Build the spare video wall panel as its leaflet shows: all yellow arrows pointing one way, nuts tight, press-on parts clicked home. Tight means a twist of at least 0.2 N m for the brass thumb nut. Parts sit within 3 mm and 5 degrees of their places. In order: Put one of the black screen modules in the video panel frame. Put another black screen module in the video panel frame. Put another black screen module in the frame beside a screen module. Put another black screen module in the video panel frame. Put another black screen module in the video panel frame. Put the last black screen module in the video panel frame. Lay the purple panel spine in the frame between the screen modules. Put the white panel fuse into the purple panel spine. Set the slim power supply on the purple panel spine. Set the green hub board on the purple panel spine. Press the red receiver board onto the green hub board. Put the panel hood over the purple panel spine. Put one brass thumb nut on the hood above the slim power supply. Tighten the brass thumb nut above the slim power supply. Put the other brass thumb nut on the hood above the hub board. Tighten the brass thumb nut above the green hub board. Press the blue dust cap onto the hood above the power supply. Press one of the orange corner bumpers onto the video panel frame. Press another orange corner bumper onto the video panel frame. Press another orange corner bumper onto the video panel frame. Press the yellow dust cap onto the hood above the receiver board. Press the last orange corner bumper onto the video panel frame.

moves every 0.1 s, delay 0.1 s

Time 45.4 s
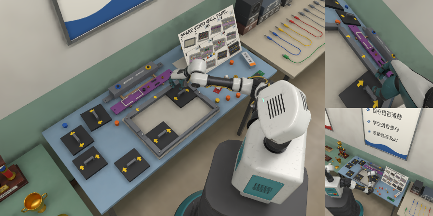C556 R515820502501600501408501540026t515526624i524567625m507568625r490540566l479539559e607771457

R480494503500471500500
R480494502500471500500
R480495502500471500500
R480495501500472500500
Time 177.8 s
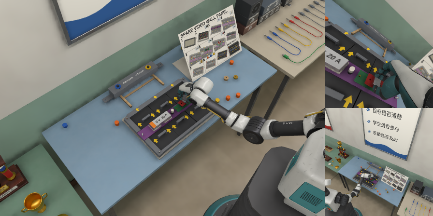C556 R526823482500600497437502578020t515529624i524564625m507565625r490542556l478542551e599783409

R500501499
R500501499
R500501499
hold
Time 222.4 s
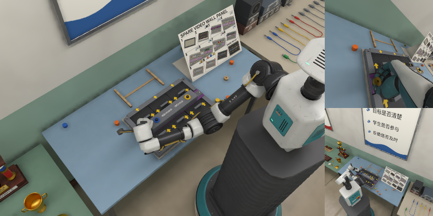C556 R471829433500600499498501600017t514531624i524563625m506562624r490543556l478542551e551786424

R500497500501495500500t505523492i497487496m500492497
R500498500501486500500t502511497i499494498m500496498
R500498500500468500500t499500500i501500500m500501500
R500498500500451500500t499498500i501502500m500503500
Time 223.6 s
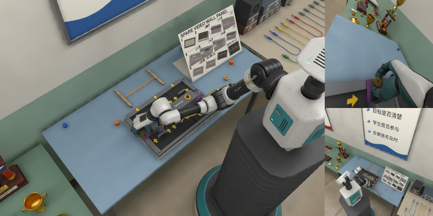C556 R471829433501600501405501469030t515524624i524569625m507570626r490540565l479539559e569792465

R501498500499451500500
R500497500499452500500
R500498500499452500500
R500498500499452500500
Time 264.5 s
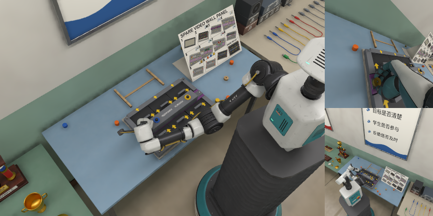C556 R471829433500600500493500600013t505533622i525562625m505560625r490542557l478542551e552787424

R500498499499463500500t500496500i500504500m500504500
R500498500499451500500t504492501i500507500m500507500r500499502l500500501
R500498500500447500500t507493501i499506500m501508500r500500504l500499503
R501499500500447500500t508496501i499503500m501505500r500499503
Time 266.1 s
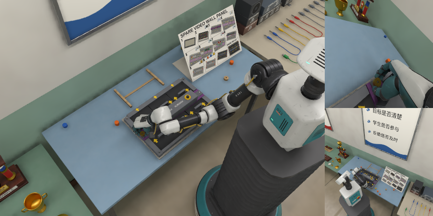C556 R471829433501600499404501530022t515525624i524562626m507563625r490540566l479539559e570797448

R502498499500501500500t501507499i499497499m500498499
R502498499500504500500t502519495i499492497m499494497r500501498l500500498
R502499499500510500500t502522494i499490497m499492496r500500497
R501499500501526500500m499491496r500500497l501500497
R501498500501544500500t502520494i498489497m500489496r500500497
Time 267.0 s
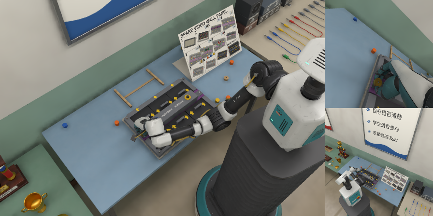C556 R470830433500600499460501592015t506531623i524558625m506564626r490540560l479540555e557791428

R504498501501533499500t517526490r500501497l500501498
R505497501501514499500t519526490l500501498
Rt521526490i497489495l500501498
hold
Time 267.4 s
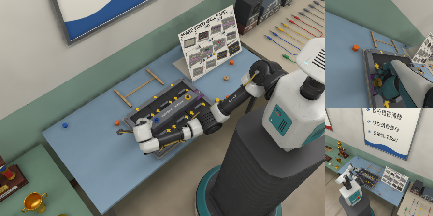C556 R471829434500600500498500600015t507531623i525560625m507562625r490541557l478541552e551787424

R500498499t518527490i496485495m499487494r500501499l500501499
Rt508514497i497492498m500495498r500501500
Rt499500500i499499500m500501501r500500501l500500501
Rt499498500i500501500m500503501r500499501l500499501
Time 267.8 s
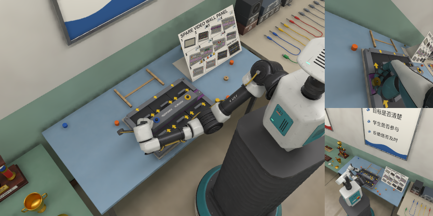C556 R471829434501600500498500600015t509531623i525562626m506560624r490542556l478542551e550786424

Rt500496500i500503500m500505500
Rt503490500i500510499m501511500r500500502l500500501
Rt506487500i499514499m501515499r500498503l500500503
Rt506491501i499510500m500510500r500499505l500500503
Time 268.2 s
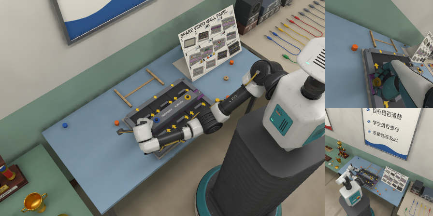C556 R471829433501600500498500600030t509523623i525569625m506569625r490541558l478541552e550786424

R501498500t504497501m500504501l501498505
Ri499500501m500499501l501498503
Rt501501500i499499500r500500502l501499503
R501493500r500500502
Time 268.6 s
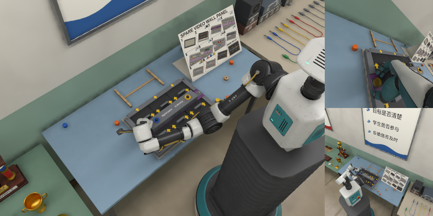C556 R471829433501600500498500600043t514518624i524576626m506576625r490540563l478539557e550786424

R501483500r500500502l500500502
R498477502499496499500r500500502
R493478505497490497500
R488483509495484496500r500501501
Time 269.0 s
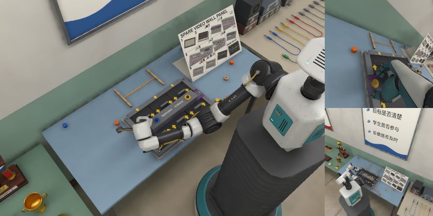C556 R470823434502600499494501600042t514518624i524575625m506575625r490540565l478539559e549785426

R483487512494479495500
R482490513494476494500
R483492513494475494500
R485494512495475495500
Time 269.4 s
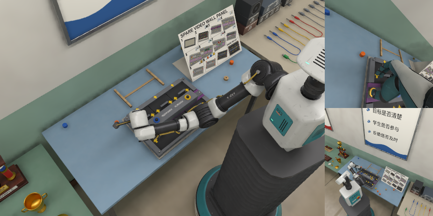C556 R463819439511599492465511593042t514518624i524575625m506575625r490540566l478539560e545783433

R486495511496474496500
R487496511496474496500
R488497511496475497500
R489498512496475497500
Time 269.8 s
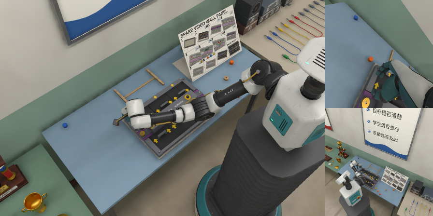C556 R457818444522597492434521572042t514518624i524575625m506575625r490540566l478539560e542780440

R490498512497474498500
R490499512497474499500
R491500511497475499500
R493500511497475499500
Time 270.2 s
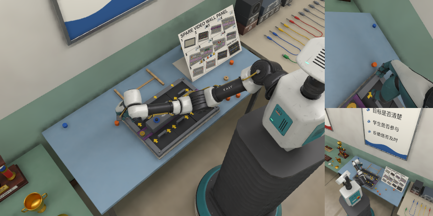C556 R452818449527596497413526542042t514518624i524575625m506575625r490540566l478539560e540778448

R493500512497474500500
R493501513497475501500
R494501513497475502500
R495501513498475503500
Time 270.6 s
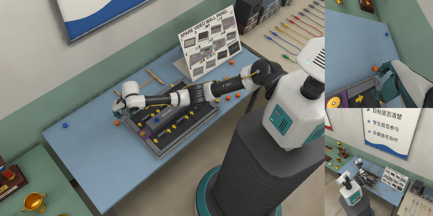C556 R449819455528596503404527506042t514518624i524575625m506575625r490540566l478539560e539774455

R496501514498475504500
R496502515497475505500
R496502515497475506500
R497502515498475508500
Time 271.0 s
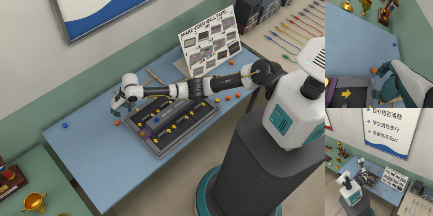C556 R446821461520598508407522470042t514518624i524575625m506575625r490540566l478539560e538771462

R497502516499475509500
R498503518499476510500
R498502518499476512500
R499502518500477513500
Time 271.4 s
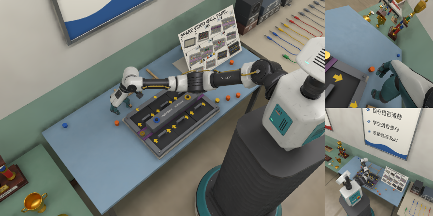C556 R444823469503599511422509438042t514518624i524575625m506575625r490540566l478539560e539767469

R499502518501479514500
R500502517502482513500
R500501513502487511500
R500499507502492507500
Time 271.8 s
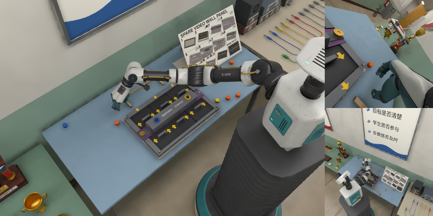C556 R442825476481598511442498419042t514518624i524575625m506575625r490540566l478539560e539765474

R502498502501496503500
R502497500
hold
hold
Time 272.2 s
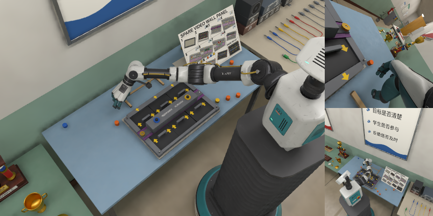C556 R441825478476597511447496416042t514518624i524575625m506575625r490540566l478539560e539764474

R502498499
hold
R502495499
R502488499e498489499
R502480499e498480498
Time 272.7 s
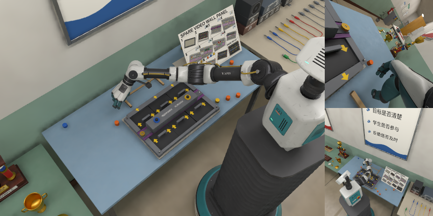C556 R441824478477597511446496416042t514518624i524575625m506575625r490540566l478539560e539764474

R502474499e498474498
R504478499e498475497
R503485499e497480496
R502493499e497489496
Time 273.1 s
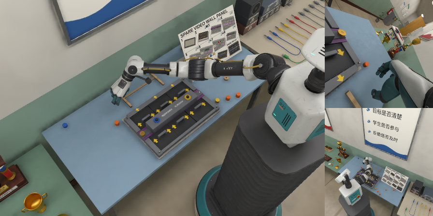C556 R441815478476597511446496416042t514518624i524575625m506575625r490540566l478539560e539754474

Re498497498
hold
hold
hold
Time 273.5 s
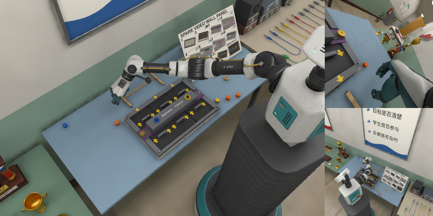C556 R441815478477597511446496416042t514518624i524575625m506575625r490540566l478539560e539754473

hold
B498499501
B495496501
B490493502
B485489504
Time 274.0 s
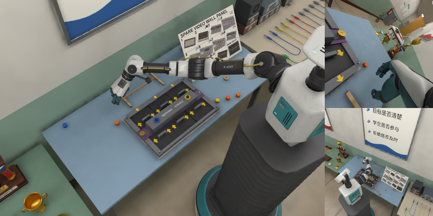C556 R442815478477597511447497415042t514518624i524575625m506575625r490540566l478539560e540754476

B481486505
B477483505
B473480506
B470479507
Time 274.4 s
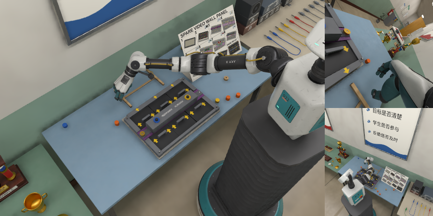C556 R446815486476597510448496415042t514518624i524575625m506575625r490540566l478539560e544754485

B467477507
B465475508
B465474508
B464473508
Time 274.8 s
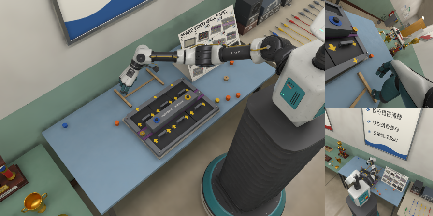C556 R452815498476597510450496413042t514518624i524575625m506575625r490540566l478539560e551754499

B463473509
B465474509
B466475508
B468476507
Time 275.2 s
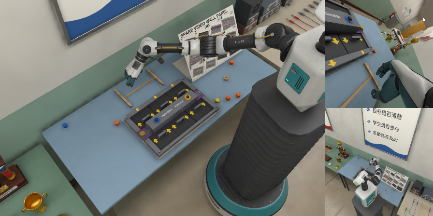C556 R459815511476597509452496412042t514518624i524575625m506575625r490540566l478539560e557754515

B470478507
B473480506
B476483506
B480486505
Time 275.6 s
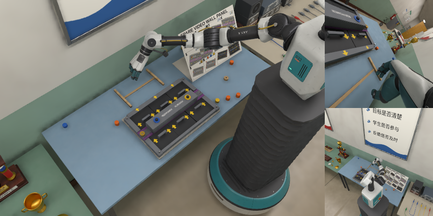C556 R464815522476597509454496411042t514518624i524575625m506575625r490540566l478539560e562754527

B484489504
B490492502
B495496501
hold
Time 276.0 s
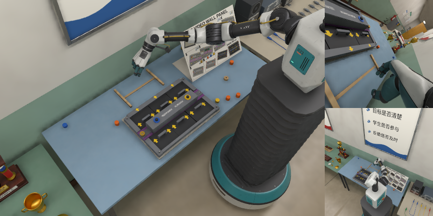C556 R466815527475597508455496411042t514518624i524575625m506575625r490540566l478539560e564754532

hold
hold
hold
hold
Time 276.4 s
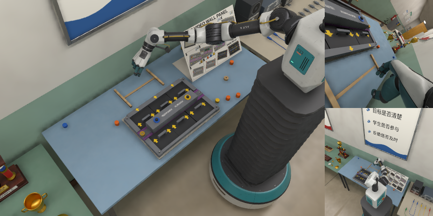C556 R466815526476597509455497411042t514518624i524575625m506575625r490540566l478539560e564754532

R504502512501501502500
R505506523501501504500
R506508532502501505500
R506508534503501506500
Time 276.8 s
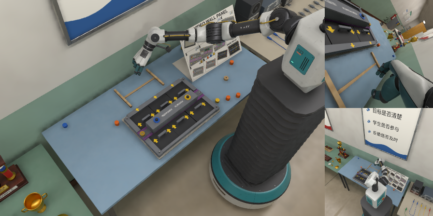C556 R467817533472596510454496411042t514518624i524575625m506575625r490540566l478539560e565753535

R509507535504499506500
R512505534504497505500
R518501531505493503500
R525498527505489502500
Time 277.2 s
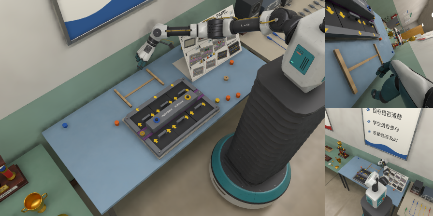C556 R470821548465593514457497410042t514518624i524575625m506575625r490540566l478539560e568752542

R531496519505485500500
R535496511504484498500
R538499505503484495500
R539502504502486494500
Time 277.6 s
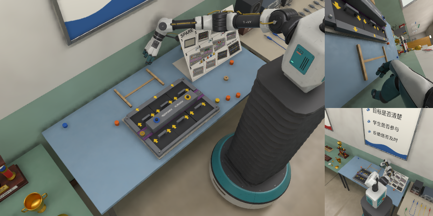C556 R482821555463592513477504403042t514518624i524575625m506575625r490540566l478539560e577749555

R538505505501490494500
R538506508500493494500
R536507512499496494500
R534508515499499495500
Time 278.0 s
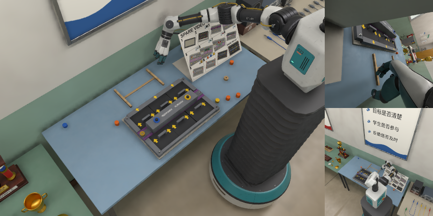C556 R498824558469595509491507401042t514518624i524575625m506575625r490540566l478539560e584743564

R532508519499503495500
R529507523499506495500
R525505527499509496500
R522504529499512496500
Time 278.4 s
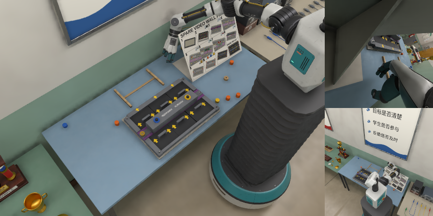C556 R510828567476597509486506401042t514518624i524575625m506575625r490540566l478539560e587736569

R519502528500513497500
R516500524500513498500
R513499520500512498500
R511499518499511498500
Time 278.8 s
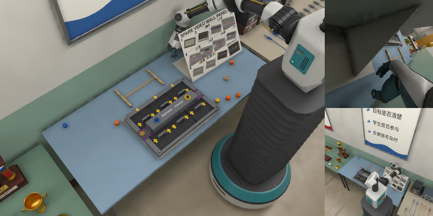C556 R517830579482598512468506405042t514518624i524575625m506575625r490540566l478539560e589731572

R510498517499511498500
R510498516499511497500
R510497515498512497500
R511498516498513497500
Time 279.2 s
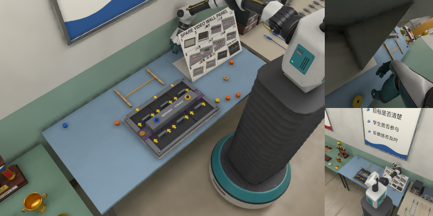C556 R521830587487598513454505412042t514518624i524575625m506575625r490540566l478539560e589730572

R512497516497514497500
R513497514496515497500
R514497512495516496500
R513498510494515496500
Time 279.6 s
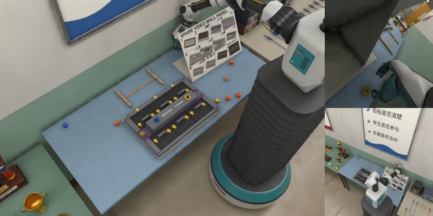C556 R526830594494599509436503423042t514518624i524575625m506575625r490540566l478539560e590729573

R511498506495512497500
R508497502496508498500
R505496500498504498500
hold
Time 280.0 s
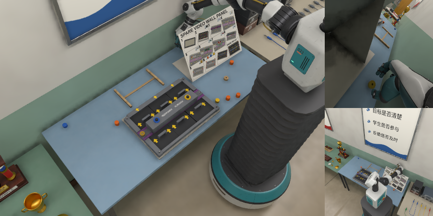C556 R530831597499600502425501434042t514518624i524575625m506575625r490540566l478539560e591730573

hold
hold
hold
R501502498
R502508498
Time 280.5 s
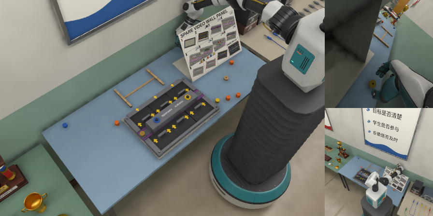C556 R530831597500600502425502434042t514518624i524575625m506575625r490540566l478539560e592732573

R502511498
R501510498
R501509497501500501500
R502508496
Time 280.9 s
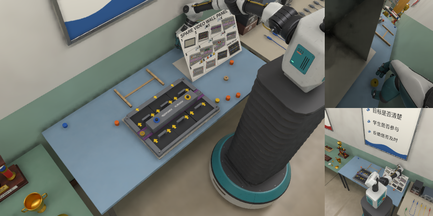C556 R530836597500600502425501434042t514518624i524575625m506575625r490540566l478539560e592739571

R502504497
hold
hold
hold
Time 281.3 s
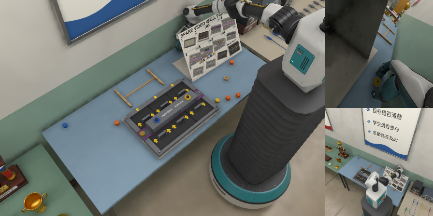C556 R530839597499600503425501434042t514518624i524575625m506575625r490540566l478539560e592742570

hold
Rt501504500i500496500m500495500
hold
Rt500504500i500495500m500495500
Rt500504500i500496500m500495500
Ri500496500m500495500
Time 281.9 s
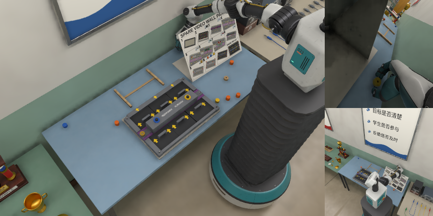C556 R530839597499600503425501434031t515523624i524569625m506569625r490540566l478539560e592742570

Rt500503500i500496500m500495500
Rt500504500i500496500m500495500
Rt500504500i500496500m500495500
Rt500504500i500495500m500494500
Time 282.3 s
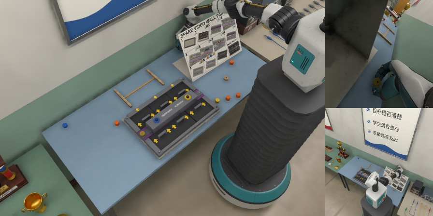C556 R530839597499600503425501434022t515526624i524564625m506563626r490540566l478539560e592742570

Rt500499500i500495500m500500499
Ri500495500
Rt501509498i500498499m500495498r500500499
Rt501518496i499496498m499491497r500500497l501500497
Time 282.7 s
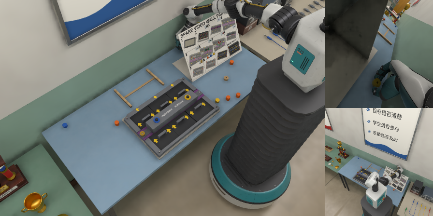C556 R530839597499600503425501434021t515525624i524561626m507562625r490541566l478539560e592742570

Rt501514497i499497498m499493498
R501495497t501514496i499495498m499492497r500500497
R501489497t501515496i499494498r500500497l501500497
R501482496m500491497
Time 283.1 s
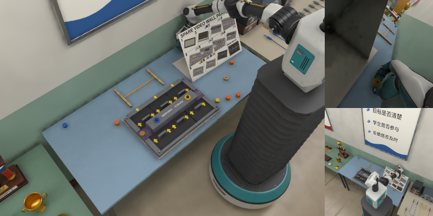C556 R530838597499600503425501434019t516528624i524562625m506562625r491540562l479539556e592740571

R500478494501498500500r499500497l500500498
R498479492502495501500t501515496r499500497l500500498
R493485488504491503500t501516496m500490496l500500498
R489490484506486504500i499493498r500501498l500501498
